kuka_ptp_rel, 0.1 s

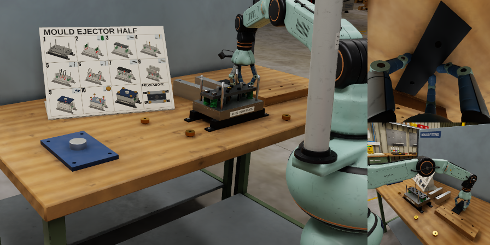R joints 25 67 40 2 68 59, 633 -297 915, 1 -1 -100, 9 -100 1, 49, tips 0 -46 146, 11 21 141, -19 21 143. Torso joints 318. Base. Camera -540 974 1380, 72 -60 -35, -63 -78 4

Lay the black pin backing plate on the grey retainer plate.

PTP_REL {A1 -0.01, A2 -0.43, A3 0.49, A4 0.00, A5 -0.07, A6 0.01}
GRIP(33.7)
